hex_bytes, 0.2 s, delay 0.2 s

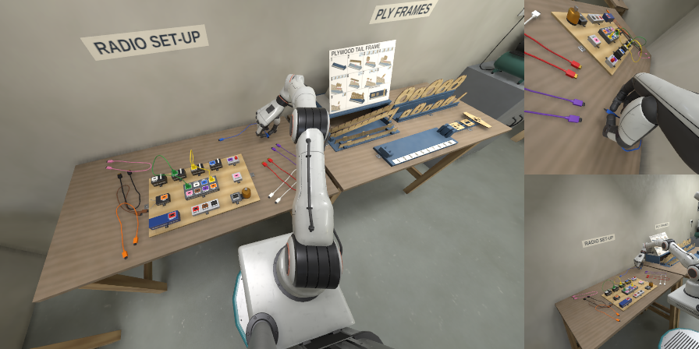R 27 674 756, -5 99 10, -89 0 -45, 0, tips 25 53 153, 26 82 156, 9 63 95, -14 59 85, -31 57 77. Base. Camera 715, 0 81 58, 100 0 0

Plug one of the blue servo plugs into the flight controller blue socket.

800800800800800800FFE8008008008008008008008037F38028057F3800800800800800800
